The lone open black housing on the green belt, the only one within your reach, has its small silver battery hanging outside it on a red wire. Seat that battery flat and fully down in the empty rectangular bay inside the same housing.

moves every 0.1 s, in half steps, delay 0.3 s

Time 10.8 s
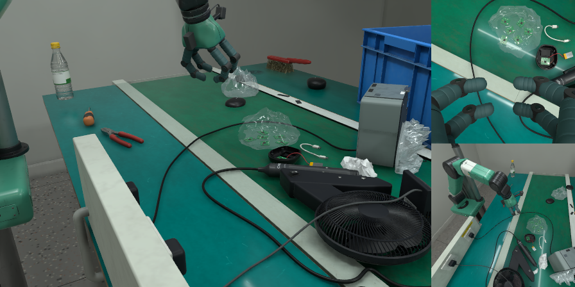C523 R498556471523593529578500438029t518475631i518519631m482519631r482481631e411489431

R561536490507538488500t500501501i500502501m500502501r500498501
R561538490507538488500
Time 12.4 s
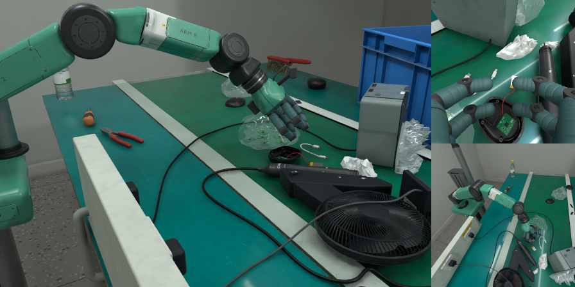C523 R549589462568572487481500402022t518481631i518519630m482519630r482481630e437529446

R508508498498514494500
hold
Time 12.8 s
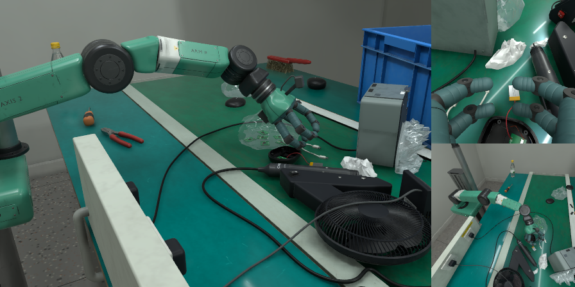C523 R553593460568568472462500407022t518481631i518519630m482519630r482481630e440543450

R498514494498506499500
R495526489497512497500
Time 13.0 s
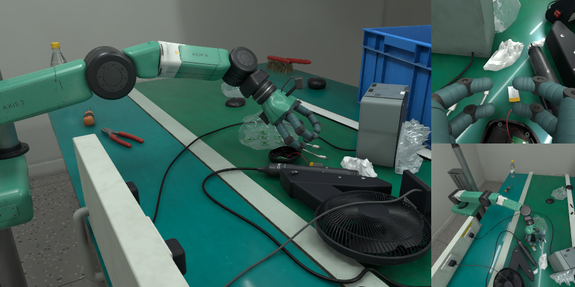C523 R553593460568567471460501408022t518481631i518519630m482519630r482481630e441545450

R496534491
R499530496
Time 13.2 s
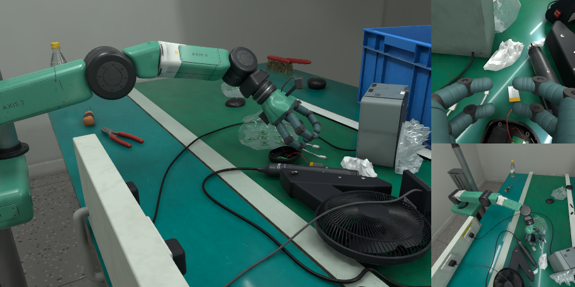C523 R553593460568567471460500408022t518481631i518519630m482519630r482481630e441545450

R499528498
R498522501
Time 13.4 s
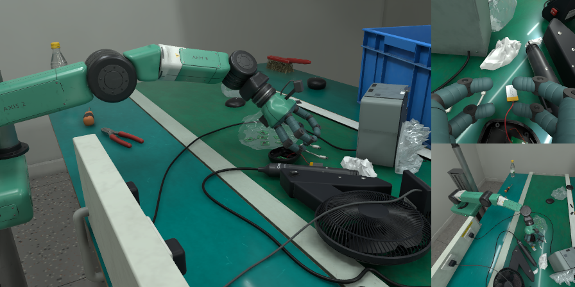C523 R553597459568566467456500410022t518481631i518519630m482519630r482481630e441547451

R494512502
R492506502501500502500
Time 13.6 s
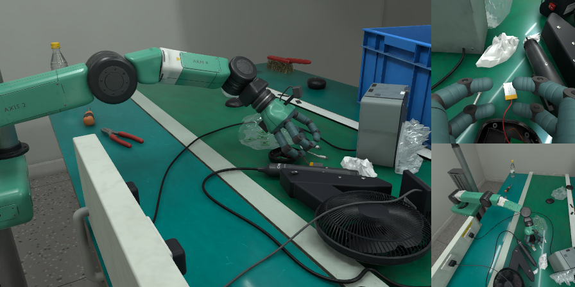C523 R553599459568565466456500410022t518481631i518519630m482519630r482481630e441548451

R488502501
R484500502503502503500
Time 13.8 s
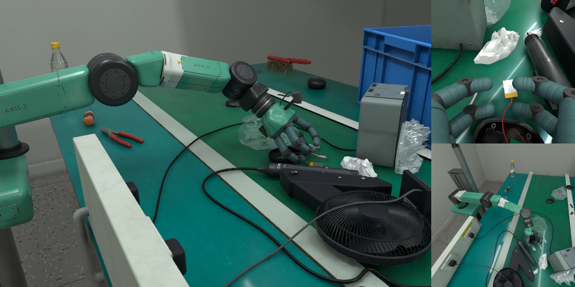C523 R552602459568565466456500410022t518481631i518519630m482519630r482481630e441548451

R478498504503500505500
R476502504504500507500
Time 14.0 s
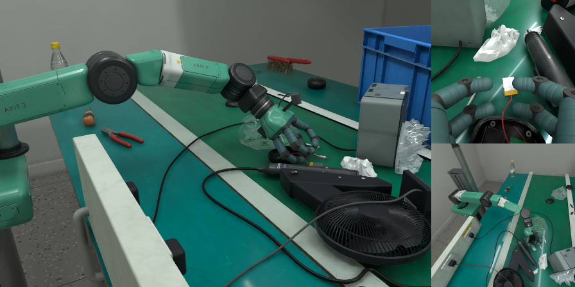C523 R552602459567566466456500410022t518481631i518519630m482519630r482481630e441546451

R476500502504500507500
R476502502504500509500
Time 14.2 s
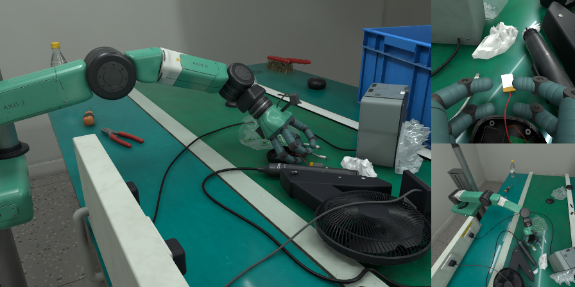C523 R550602459567566467455500411022t518481631i518519630m482519630r482481630e440545451

R478500504504500507500
R480500503502500508500
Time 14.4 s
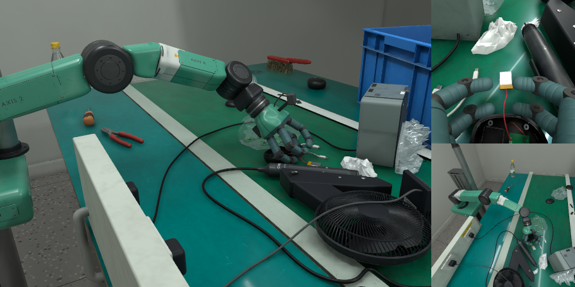C523 R548602459565569468455500411022t518481631i518519630m482519630r482481630e439541451

R484500502
R490502501501500504500
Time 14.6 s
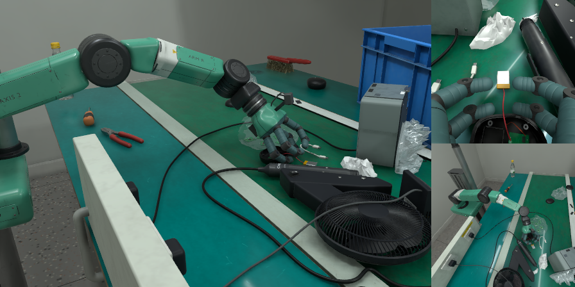C523 R545603460563572469455500411022t518481631i518519630m482519630r482481630e438537451

R496500501
R500498500
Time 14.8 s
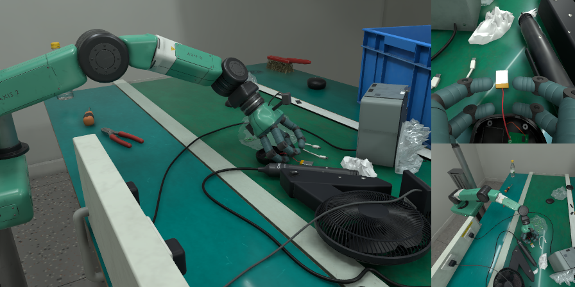C523 R543602460562573469455500411022t518481631i518519630m482519630r482481630e438536451

R506494498
R510488497499500498500
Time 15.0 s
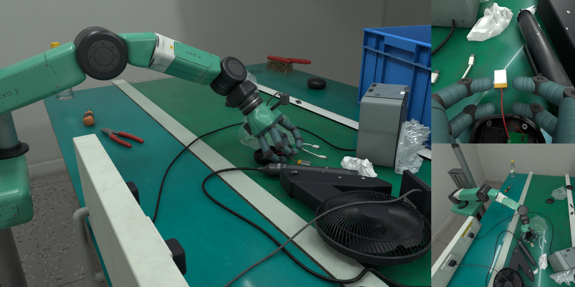C523 R542603460560574470455500411022t518481631i518519630m482519630r482481630e437534451

R513478494499504496500
R514472492498506494500
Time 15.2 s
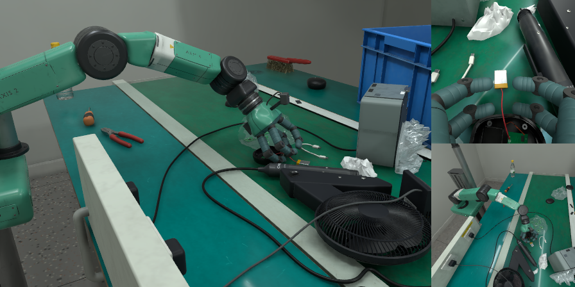C523 R542602460560574470455500411022t518481631i518519630m482519630r482481630e437535451

R518474489497508495500
R519480487496510493500
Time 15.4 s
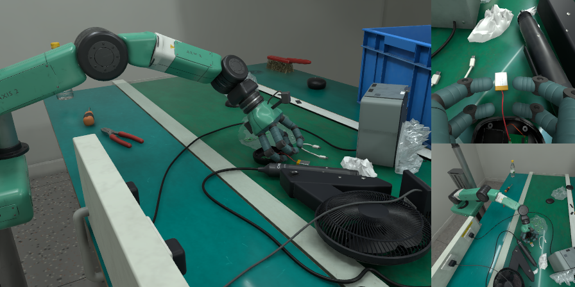C523 R543601460561573469455500411022t518481631i518519630m482519630r482481630e438535451

R519486487496510493500
R516490490497508495500
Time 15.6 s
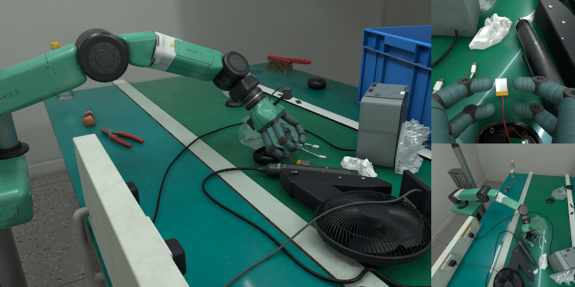C523 R544598459561572468453500412022t518481631i518519630m482519630r482481630e438536451

R509496494
R503500497499502498500
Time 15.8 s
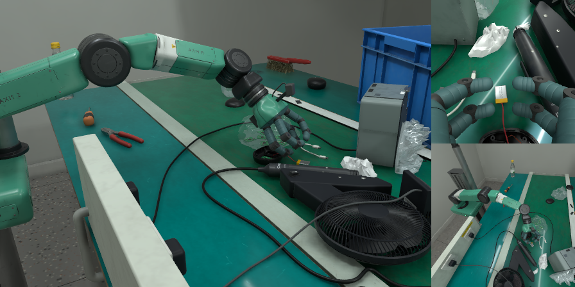C523 R546596458562570465450500413022t518481631i518519630m482519630r482481630e439539451

hold
hold
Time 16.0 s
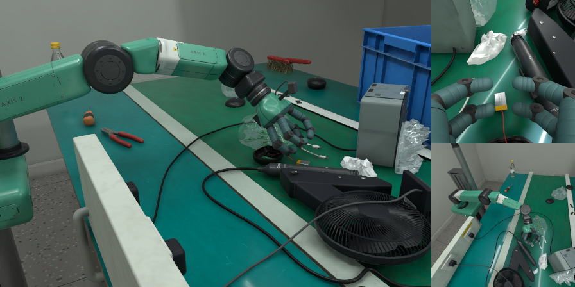C523 R548595457562569462448500415022t518481631i518519630m482519630r482481630e440543451

hold
R505514505500496500500
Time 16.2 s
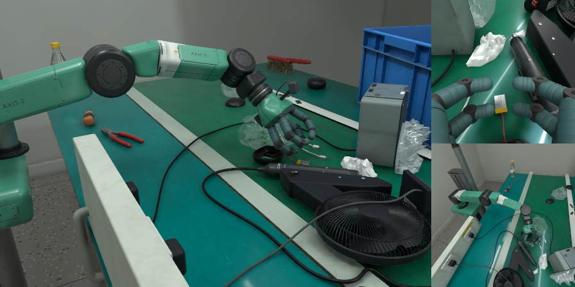C523 R548595456562568461447500415022t518481631i518519630m482519630r482481630e440544451

R512528505500492500500
R509536504
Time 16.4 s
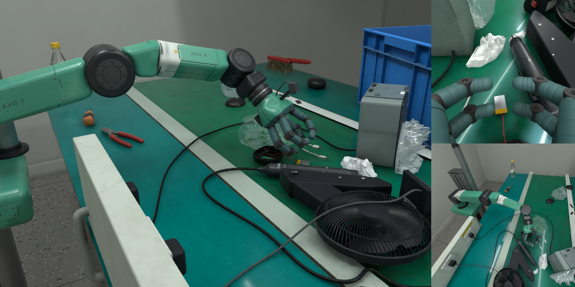C523 R548595456562568461447500415022t518481631i518519630m482519630r482481630e440544451

R504530501
R501524502
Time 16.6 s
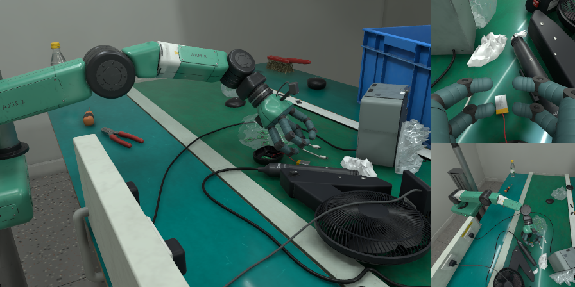C523 R549598457563568463449500414022t518481631i518519630m482519630r482481630e440546451

R500520500
R500514500
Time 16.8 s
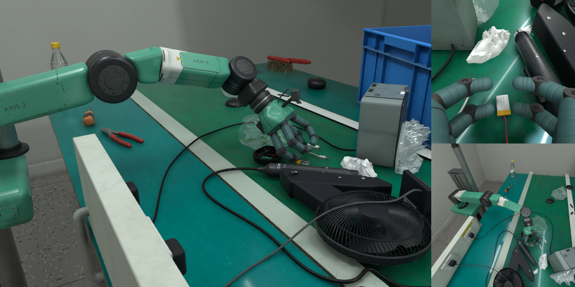C523 R550601457564568464450500413022t518481631i518519630m482519630r482481630e441548451

R500508500
hold
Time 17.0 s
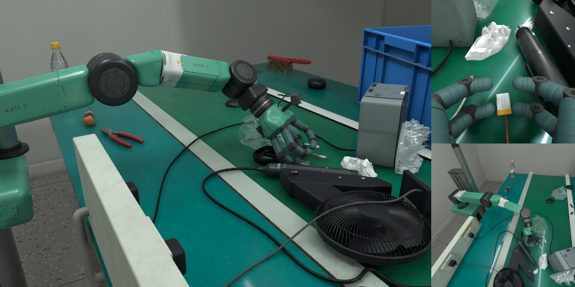C523 R550603457564568464450500413022t518481631i518519630m482519630r482481630e441549451

hold
Rt500502500i500499500m500499500r500501500
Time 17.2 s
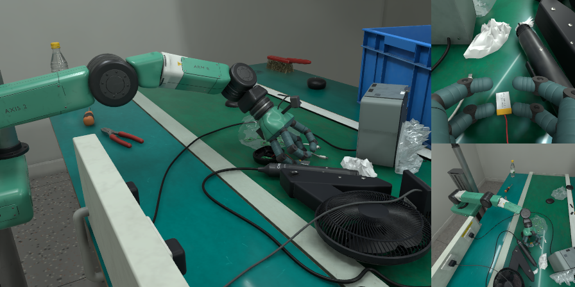C523 R550604457564568464450500413022t518481631i518519630m482519630r482481630e441549451

Rt500504498i500495498m500495498r500505498
Rt500506498i500492497m500492497r500508497
Rt500505498i500492497m500492497r500508497
Rt500504499m500493497r500507497
